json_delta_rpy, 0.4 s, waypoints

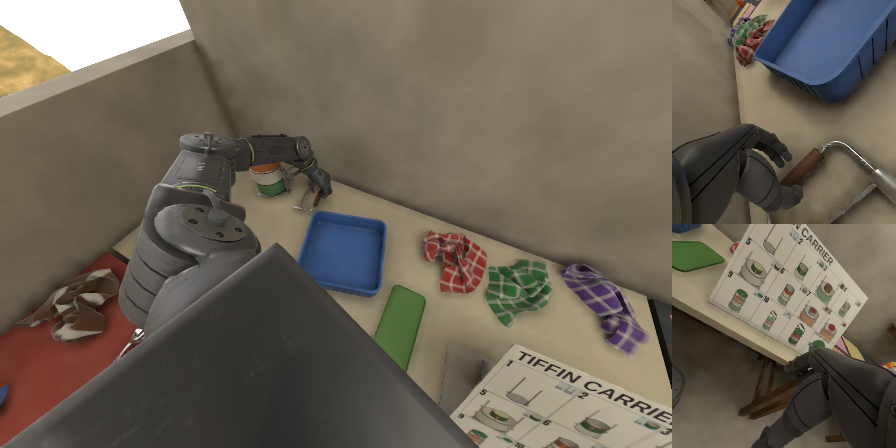R 59 -399 903, 0 0 -100, 100 0 0, 81, tips 13 -10 103, 18 89 104, 3 90 105, -11 90 102, -24 88 86. L 463 507 833, 0 25 -97, -48 85 22, 30, tips 13 -18 104, 20 -61 105, 5 -61 106, -8 -34 55, -18 -33 50. Base. Head 45 55. Camera 102 51 1459, 40 40 -82, 71 -71 0

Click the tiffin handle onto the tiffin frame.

{"right": {"position": {"x": -0.1, "y": 0.0, "z": 0.0}, "rotation": {"roll": 0.1, "pitch": 0.0, "yaw": 0.0}}, "left": {"position": {"x": 0.8, "y": 0.3, "z": -5.8}, "thumb": {"thumb_x": 0.1, "thumb_y": 0.2, "thumb_z": 0.0}, "index": {"index_x": 0.0, "index_y": -0.5, "index_z": 0.2}, "middle": {"middle_x": 0.8, "middle_y": 0.2, "middle_z": -0.5}, "ring": {"ring_x": 0.0, "ring_y": 0.0, "ring_z": -0.2}, "little": {"little_x": 0.1, "little_y": 0.0, "little_z": 0.1}}, "base": {"forward": -0.1, "left": -0.1, "turn_left": 0.0}, "head": {"pan": -0.1, "tilt": 0.0}}
